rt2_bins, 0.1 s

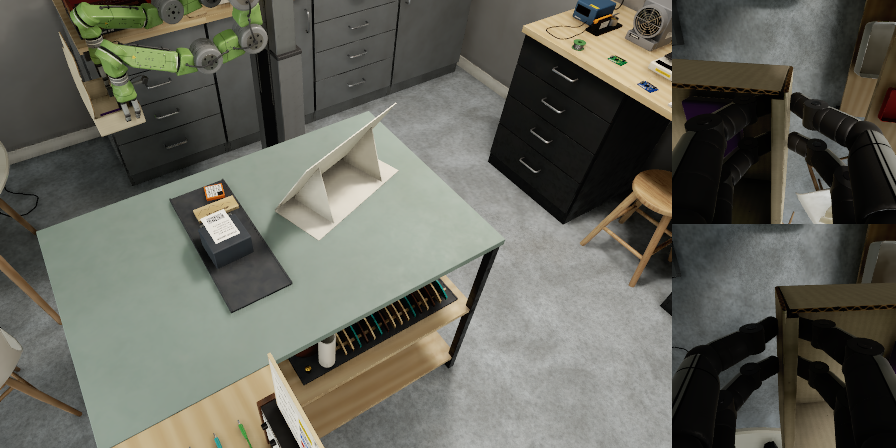R 529 -115 960, 0 10 -99, 0 99 10, 4, tips 19 -10 146, 18 11 146, -18 10 146, -18 -10 146. L 530 127 960, 0 -10 -99, 0 99 -10, 4, tips 19 9 146, 18 -11 146, -18 -11 146, -18 9 146. Base. Camera 758 1782 2075, -37 -55 -75, -84 55 1

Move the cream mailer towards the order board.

0 128 128 128 128 128 128 255 128 128 128 128 128 128 128 128 128 128 128 128 128 128 128 128 128 128 255 128 128 128 128 128 128 128 128 128 128 128 128 134 129 130
